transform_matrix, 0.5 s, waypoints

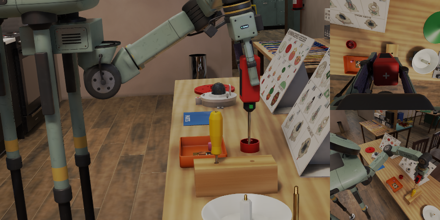R 636 -302 1067, 18 0 -98, 8 -100 1, 42. Base. Camera 490 -1420 1291, -5 96 -26, 100 4 -6
matrix: 0.981 0.075 0.182 0.636 0.076 -0.997 0.000 -0.302 0.181 0.014 -0.983 1.067; gripper: 0.042
base: 0.000 0.000 0.000

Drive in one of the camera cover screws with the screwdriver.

matrix: 0.926 0.331 0.180 0.638 0.326 -0.944 0.058 -0.101 0.189 0.005 -0.982 1.062; gripper: 0.030
